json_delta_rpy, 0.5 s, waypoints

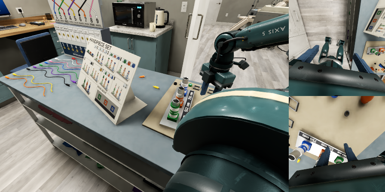R 188 -540 127, 1 0 -100, -88 48 -1, 45. L 353 7 401, 0 0 -100, 0 -100 0, 110. Base. Head -47 38. Camera 88 -63 455, 54 -58 -62, -73 -68 0

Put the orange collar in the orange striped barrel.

{"right": {"position": {"x": -113.9, "y": -148.2, "z": -43.1}, "rotation": {"roll": -0.4, "pitch": 0.3, "yaw": 0.0}, "grip": 0.45}, "left": {"position": {"x": 0.0, "y": -0.2, "z": 0.1}}, "base": {"forward": 0.1, "left": -0.2, "turn_left": 0.0}}
